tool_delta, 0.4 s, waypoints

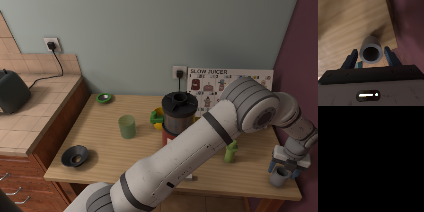R 451 745 462, 0 100 0, 90 0 -43, 68. Base. Camera 816, -2 64 77, 100 4 0

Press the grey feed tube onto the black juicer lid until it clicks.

R501500511500500500500 B500500500
